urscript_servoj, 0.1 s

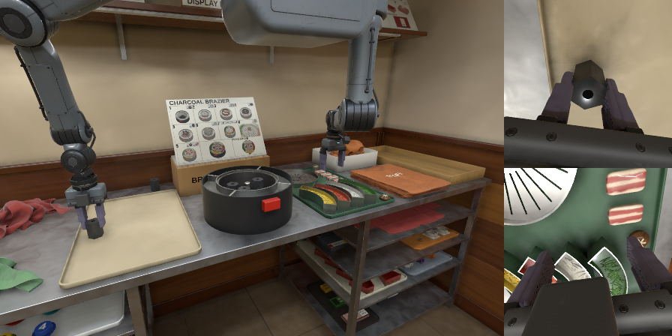R joints -11 -7 34 99 -8 -86 -28, 300 -420 103, 0 0 -100, 2 -100 0, 94. L joints 56 64 -122 76 -26 -2 -84, 298 522 48, 0 0 -100, -17 -99 0, 38. Torso joints 739. Base. Camera -564 373 448, 87 -40 -30, -42 -91 -1
servoj([-0.1937, -0.1197, 0.5992, 1.7359, -0.1454, -1.5060, -0.4867]) # right
rq_move(0) # right
servoj([0.9719, 1.1111, -2.1234, 1.3294, -0.4560, -0.0333, -1.4635]) # left
rq_move(153) # left
set_torso([0.739])
set_base([0.000, 0.000, 0.0000])

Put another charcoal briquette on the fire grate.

servoj([1.0383, 1.1863, -2.1073, 1.4690, -0.5289, -0.1006, -1.4510]) # left
rq_move(252) # left
set_base([0.000, 0.000, -0.0001])
